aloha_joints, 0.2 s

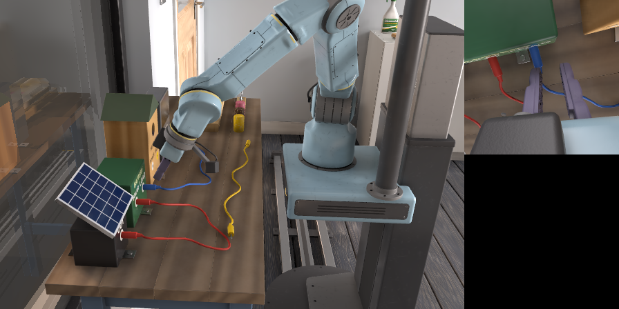R joints -81 40 -48 109 15 27 22, 480 348 78, 48 -2 -88, -4 -100 0, 21. Torso joints 466. Base. Camera 287 1250 553, 4 -90 -43, -100 -5 2
[-1.409, 0.691, -0.846, 1.896, 0.257, 0.463, 0.389, 0.29, 0.466, 0.000, 0.000, 0.000]

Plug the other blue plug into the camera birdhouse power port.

[-1.478, 0.651, -0.964, 2.001, 0.249, 0.495, 0.476, 0.29, 0.465, 0.000, 0.000, 0.000]
